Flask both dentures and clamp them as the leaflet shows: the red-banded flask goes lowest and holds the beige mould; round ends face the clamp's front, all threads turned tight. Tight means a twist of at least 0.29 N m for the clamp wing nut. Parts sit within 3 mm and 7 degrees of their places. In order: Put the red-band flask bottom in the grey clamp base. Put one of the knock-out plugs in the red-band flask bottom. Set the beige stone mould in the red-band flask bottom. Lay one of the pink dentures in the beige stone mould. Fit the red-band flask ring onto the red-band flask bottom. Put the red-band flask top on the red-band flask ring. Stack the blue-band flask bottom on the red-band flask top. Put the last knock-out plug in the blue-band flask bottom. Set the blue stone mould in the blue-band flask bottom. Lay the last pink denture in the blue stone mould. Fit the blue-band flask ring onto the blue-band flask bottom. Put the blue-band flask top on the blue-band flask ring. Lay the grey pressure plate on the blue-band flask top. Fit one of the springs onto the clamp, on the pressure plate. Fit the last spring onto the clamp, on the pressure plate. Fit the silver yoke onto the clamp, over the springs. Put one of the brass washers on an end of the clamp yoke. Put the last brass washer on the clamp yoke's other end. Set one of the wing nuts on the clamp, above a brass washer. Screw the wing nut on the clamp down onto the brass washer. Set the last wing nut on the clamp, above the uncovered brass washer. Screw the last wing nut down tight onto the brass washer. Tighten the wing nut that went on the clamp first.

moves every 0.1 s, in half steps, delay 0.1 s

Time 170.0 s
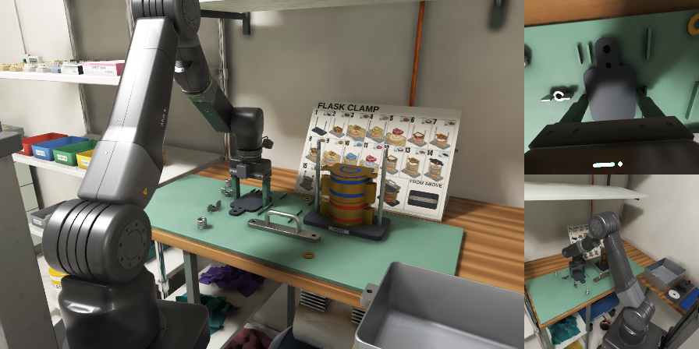C519 R491610502500600500587500450086e456486445

R499480497500502500500
R499458497500504500500
R501424498502506501500
R503396497502510501500
R507382494500512500500
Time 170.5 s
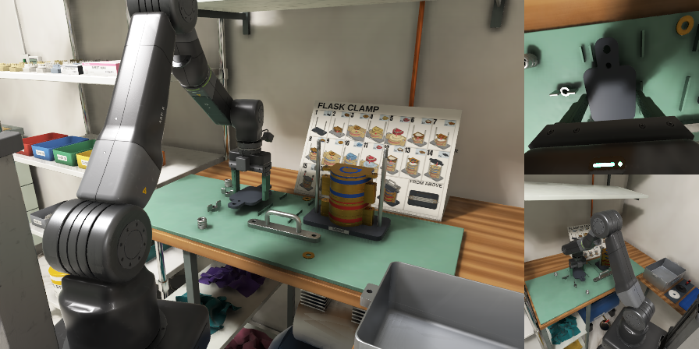C519 R491602502500600500585500448086e455483441

R512382492500516500500
R522386488501522498500
R534390480501530498500
R552404467500538500500
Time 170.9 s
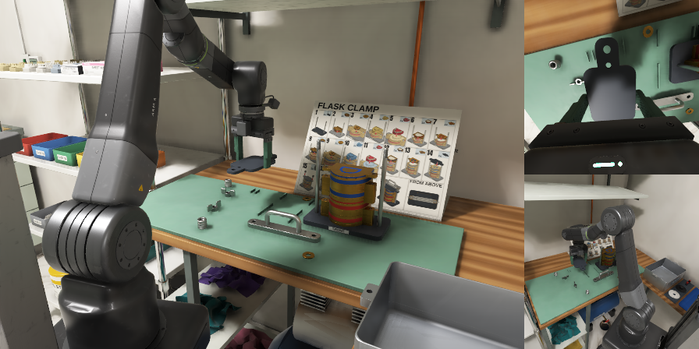C519 R494578501500600500578500437086e453476429

R567422458500546500500
R580436453500554500500
R586442449500560500500
R590448444500564500500
